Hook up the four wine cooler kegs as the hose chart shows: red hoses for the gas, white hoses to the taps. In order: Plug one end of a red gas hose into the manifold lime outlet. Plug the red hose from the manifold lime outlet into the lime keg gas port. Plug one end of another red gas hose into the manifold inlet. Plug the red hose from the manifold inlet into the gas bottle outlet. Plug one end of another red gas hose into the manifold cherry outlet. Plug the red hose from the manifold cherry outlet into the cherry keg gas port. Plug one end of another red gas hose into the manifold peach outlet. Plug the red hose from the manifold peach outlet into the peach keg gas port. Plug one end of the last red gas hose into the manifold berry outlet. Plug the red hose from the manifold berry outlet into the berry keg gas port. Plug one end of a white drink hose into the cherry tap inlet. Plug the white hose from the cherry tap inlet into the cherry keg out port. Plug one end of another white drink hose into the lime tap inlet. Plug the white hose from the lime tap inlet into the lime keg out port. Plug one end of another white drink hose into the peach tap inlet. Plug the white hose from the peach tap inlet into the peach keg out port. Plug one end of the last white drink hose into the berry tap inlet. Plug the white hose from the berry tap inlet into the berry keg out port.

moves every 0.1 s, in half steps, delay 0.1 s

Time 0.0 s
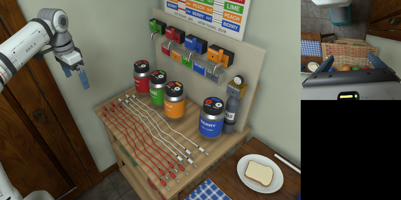C542 R416618414500600500426500568110e385578328

hold
B500500503
B500500512
B500500526
R497500500 B500500543
B500501558
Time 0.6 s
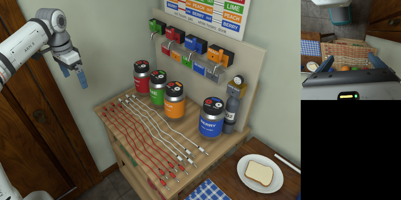C542 R413618415500600500424500566110e385578328

B501501573
R497500500 B501502588
B502502598
B502503606
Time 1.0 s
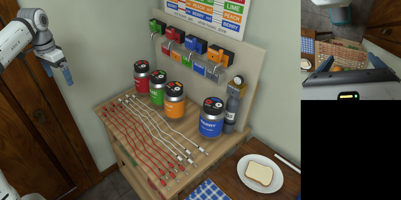C542 R395618419500600500416500554110e381578330

B503505612
R497500502500498500500 B504506613
R497504506 B501504608
B499505606
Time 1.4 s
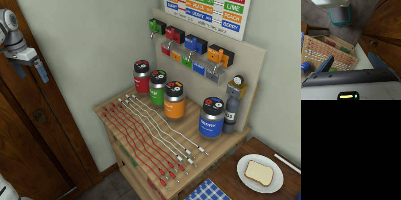C542 R367619424500600499405500532110e374578333

B502510593
B503511578
B500507563
R514490487 B502509555
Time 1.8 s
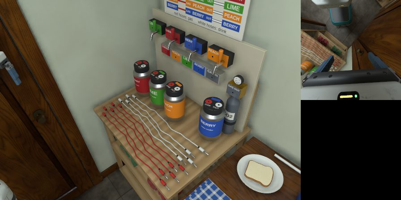C542 R340619420500600499401500510110e366578332

B502511541
R495506511 B501510527
R510496495500502500500 B502510514
R506496497 B507510497
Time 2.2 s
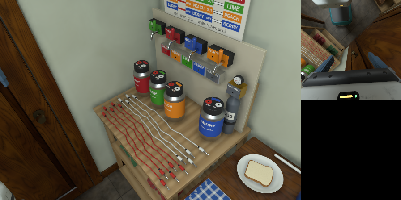C542 R331617416500600500400500502110e363578332

R497504506 B515510480
B524509458
R506500504 B532507435
B538505414
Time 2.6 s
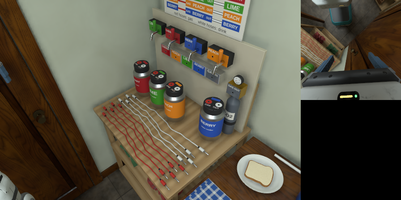C542 R331617425500600500400500503110e363578338

R502502502 B543503397
R504500501 B548501383
B550498375
R502500502500502500500 B551496371
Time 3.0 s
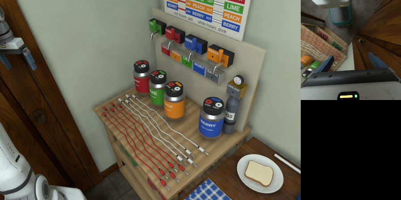C542 R356618451500600500402500521110e372578362

B550494373
B547491380
B543488392
B537486413
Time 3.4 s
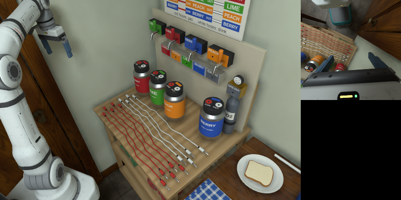C542 R393618471500600499411500546110e386578380

R496498498 B530484440
R496500498 B523480469
R497500500500498500500 B512479491
R493498498
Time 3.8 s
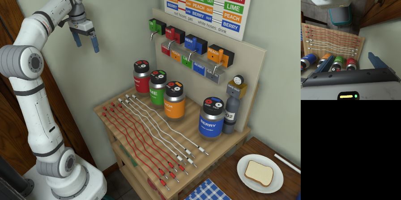C542 R414618477500600499418500558110e393578388

hold
hold
hold
hold
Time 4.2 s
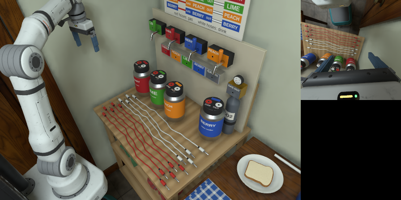C542 R412618478500600499417500556110e394578389

hold
hold
hold
hold
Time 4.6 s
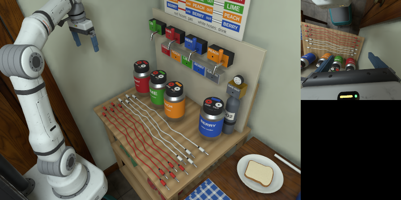C542 R412618478500600499417500556110e394578389

hold
R509510488498498497460 B500500500
R517522477494496492460
R530536464490494487460
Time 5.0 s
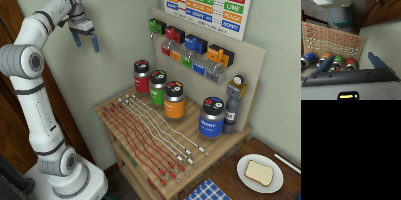C542 R413619477501600498416502555107e394577389

R537546447488492481460
R551562428483488475460
R565578417477484473460
R570584411471478472460
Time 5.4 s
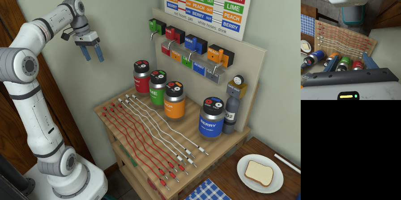C542 R422631465516598489414520548071e393576382

R570582407468476471460
R570582407467474473468
R568584408465472477500
R568584408461470482500
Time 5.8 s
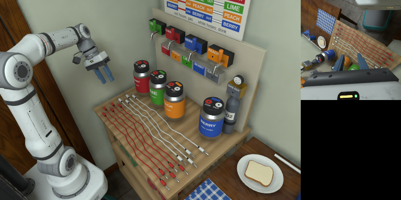C542 R437648445538588472414545525035e391575375

R566582409458470484500
R566582409456470488500
R566584409455470494500
R564584409453472501500
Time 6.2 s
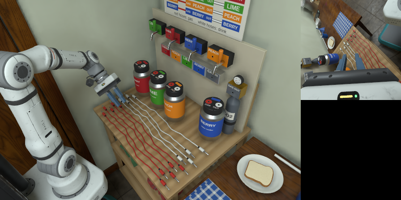C542 R451666426553573458417555492026e392575375

R564584409452472506500
R562584410453474511500
R562586410455476517500
R560586411459480522500
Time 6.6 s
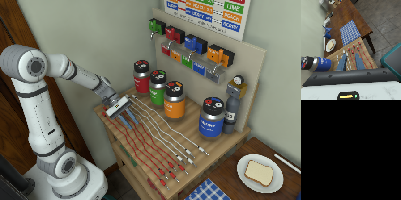C542 R464683407559560446419542459026e399577385

R560588411462482526500
R558590411467484530500
R557590414473486531500
R551590421481490525500
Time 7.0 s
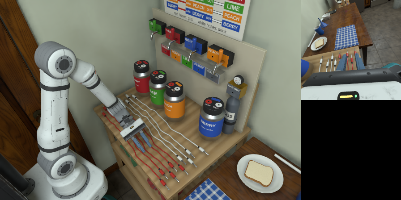C542 R478704387554557438420510440026e421585398

R543590434488494517500
R527590459494496509500
R514590482
R504580495500500500500
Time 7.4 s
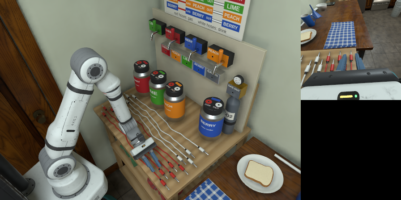C542 R484720377551557436422500437026e437594403

R502564499
R500536500
hold
hold
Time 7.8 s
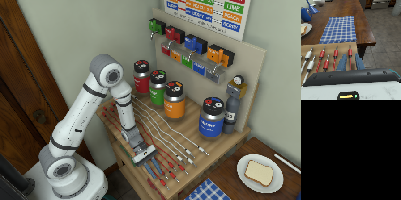C542 R484731377551557436422500438026e448605410

hold
R513504487500502500496
R523508475500504500500
R527514469500504500500
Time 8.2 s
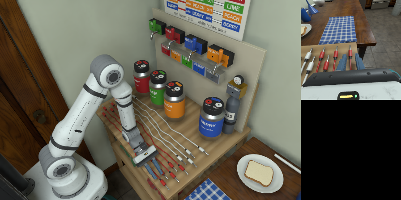C542 R486732376551557435421500438024e448606409

R523516475500504500500
R513522485
R504524492
R500516497
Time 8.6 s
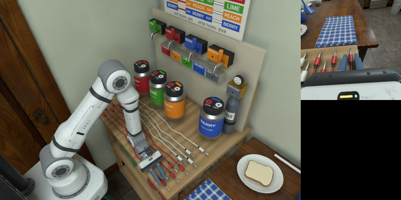C542 R490736371549557434420500440022e455609406

R500506500
hold
R500500500500500500478
hold
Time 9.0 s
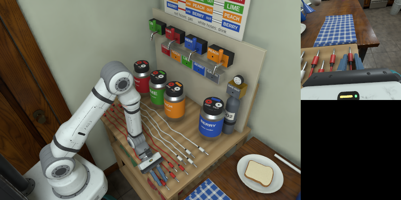C542 R490737371549557434420500440022e456611407

hold
hold
hold
hold
R501464502
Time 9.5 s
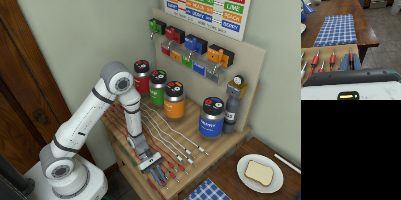C542 R490737371549557434420500440014e456611407

R503426500
R508392497496502498500
R512376496492502496500
R509364506491502494500
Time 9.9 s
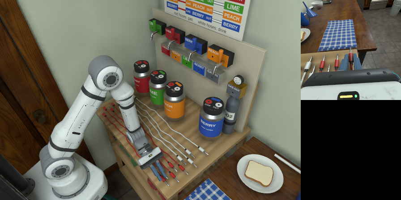C542 R491721371549556433420499441014e442595398

R498358517489500496500
R488356527492498496500
R484360532
R484362538502500499500
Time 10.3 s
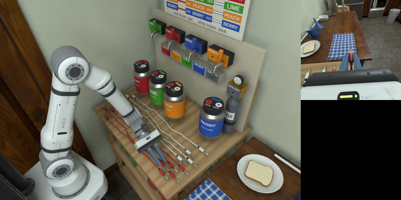C542 R490692375551551431420499440014e417581387

R487366545504498499500
R498374560508496504500
R510382576510492507500
R530400595512480503500
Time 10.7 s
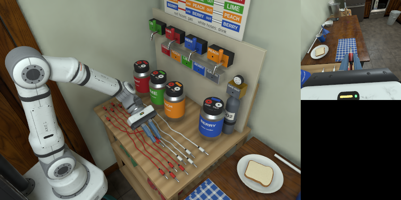C542 R487668383551554433421500439014e402576378

R545418612512464499500
R561440622508456497500
R569460631504452499500
R575476634500452500500
